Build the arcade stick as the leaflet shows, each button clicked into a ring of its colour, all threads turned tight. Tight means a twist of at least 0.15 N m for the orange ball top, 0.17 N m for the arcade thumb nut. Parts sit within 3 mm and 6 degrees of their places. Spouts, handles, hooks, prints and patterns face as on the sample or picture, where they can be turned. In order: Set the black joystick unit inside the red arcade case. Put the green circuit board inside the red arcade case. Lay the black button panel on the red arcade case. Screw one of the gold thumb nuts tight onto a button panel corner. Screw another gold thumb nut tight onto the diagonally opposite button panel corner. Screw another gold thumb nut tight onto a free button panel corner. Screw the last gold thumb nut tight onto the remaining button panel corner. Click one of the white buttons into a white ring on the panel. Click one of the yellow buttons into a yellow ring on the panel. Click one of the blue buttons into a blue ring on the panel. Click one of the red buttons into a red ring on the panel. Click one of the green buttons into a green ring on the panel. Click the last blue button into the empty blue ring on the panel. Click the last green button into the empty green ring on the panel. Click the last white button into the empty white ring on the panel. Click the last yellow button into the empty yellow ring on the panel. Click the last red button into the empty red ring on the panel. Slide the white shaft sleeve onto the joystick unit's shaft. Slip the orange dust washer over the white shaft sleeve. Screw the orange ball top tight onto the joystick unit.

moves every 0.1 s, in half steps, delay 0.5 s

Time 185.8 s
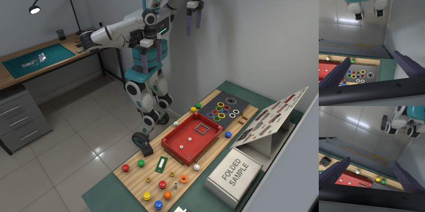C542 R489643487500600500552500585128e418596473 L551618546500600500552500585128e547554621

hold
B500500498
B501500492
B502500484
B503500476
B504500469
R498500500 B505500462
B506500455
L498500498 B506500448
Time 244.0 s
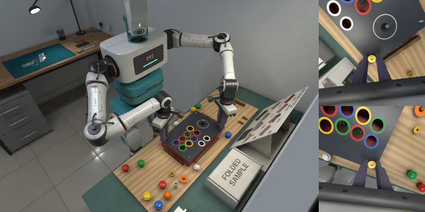C542 R502703410501600500423501436022e437645372 L579703429500600500505500600022e583616501

R502498500500604500510 L502498500500604500510e500496502
R502498500500578500508 L502498500500576498509
R502498500500542502500 L502498500500542498500
R498500500500506502500 L502498500500508500500
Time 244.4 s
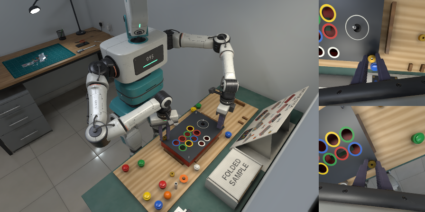C542 R502703410500600500401500513022e437649373 L579703429500600500578500563022e583618501

R498502500500476500500 L500498500500476500500
R498500500500438500500 L498500500500436500500
R500500500500406500500 L498500500500406500500
R500500500500392500500 L500500500500394500500
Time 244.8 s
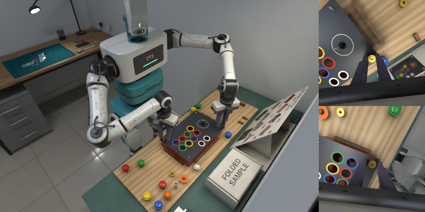C542 R503703409500600500418500557032e438651375 L579703429500600500598500521032e583618501

R500500500500390500500 L500500500500392500500
R500500500502390500500 L498500500500390500500
R500500500502390500500 L498500500500390500500e498488498
R500500500500392498500 L500500500500390500500
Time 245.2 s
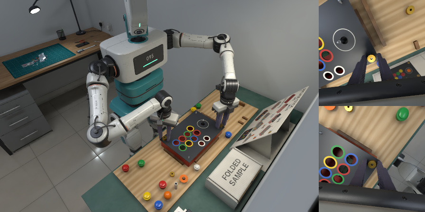C542 R502703409500600500400500508030e438650374 L579703429500600500574500568031e583618501

R500500500500392498500 L500500500500390500500
R500500500500390500500 L500502500500390500500
R500500500500390500500e500480494 L500500500500392500500
R500500500500390500500 L500500500500392500500
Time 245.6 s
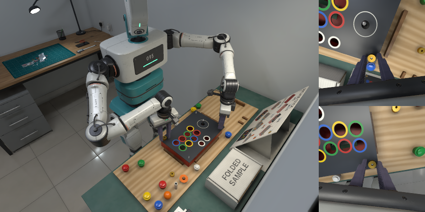C542 R502703410500600500421500439030e438646373 L579703429500600500510500599031e583617501

R500500500500390500500 L500500500500390500500e498488500
R500500500502392500500 L502500500500390500500
R500500500502392500500 L500500500500390500500
R500500500500390500500 L500500500500390498500
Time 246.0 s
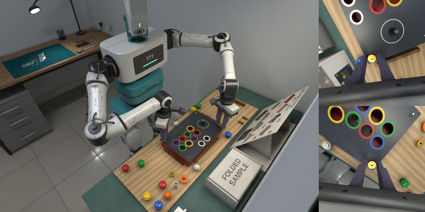C542 R502703409500600500502500400030e438643372 L579703429500600501426500567031e583615500

R500500500500390500500 L500500500500392498500
R500500500502390500500 L500500500500392500500e496486496
R500500500502390500500 L500500500500390500500
R500500500500392498500 L500500500500390500500
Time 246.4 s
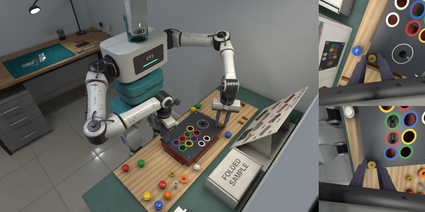C542 R502703409500600500568500426030e438640371 L579703429499600500400499501031e582614500

R500500500500392498500 L500500500500390500500
R498500500500390500500 L500500500500390500500
R500500500500390500500 L500500498500392500500
R500500500500390500500e504484498 L500500500500392500500
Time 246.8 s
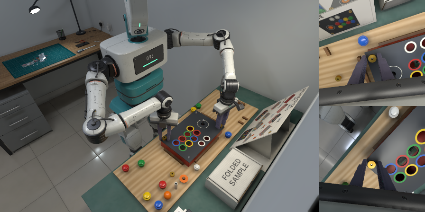C542 R502703410500600501600500501030e438638370 L579704429500600500432500427031e582611499

R500500500500390500500 L500500500500390500500
R500500500500392500500 L500500500500390500500e492480492
R500500500500396500484 L498500500500396500483
R500500500500424500500 L500500500500424500500
